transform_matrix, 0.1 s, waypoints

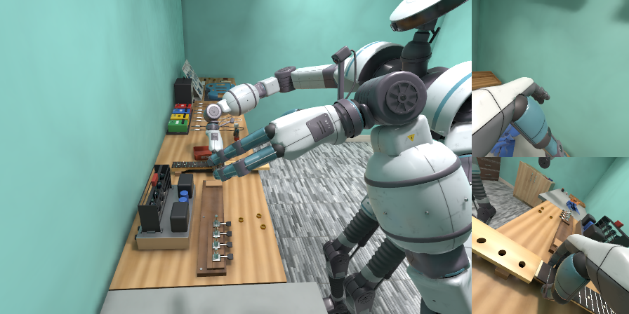R 610 -418 42, -1 0 -100, 13 99 0, 36, tips 22 29 153, 30 85 154, 6 86 154. L 660 297 506, 60 -57 -56, -71 -70 -5, 119, tips 21 14 152, 30 -130 154, 6 -130 154. Base. Camera 764 724 738, -18 -85 -49, -98 19 3
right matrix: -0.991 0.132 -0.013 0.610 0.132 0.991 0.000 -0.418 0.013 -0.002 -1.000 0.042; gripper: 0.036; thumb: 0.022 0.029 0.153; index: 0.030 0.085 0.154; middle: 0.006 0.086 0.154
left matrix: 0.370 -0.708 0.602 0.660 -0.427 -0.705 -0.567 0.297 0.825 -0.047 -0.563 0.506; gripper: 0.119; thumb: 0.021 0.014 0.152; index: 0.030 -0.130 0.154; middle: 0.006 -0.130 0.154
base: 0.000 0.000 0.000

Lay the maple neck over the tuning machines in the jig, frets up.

right matrix: -0.991 0.137 -0.010 0.609 0.137 0.991 -0.004 -0.416 0.009 -0.005 -1.000 0.072; gripper: 0.021; thumb: 0.025 0.063 0.142; index: 0.030 0.062 0.147; middle: 0.006 0.073 0.150
left matrix: 0.374 -0.706 0.601 0.660 -0.427 -0.707 -0.564 0.298 0.823 -0.046 -0.566 0.506
base: 0.000 -0.001 0.000
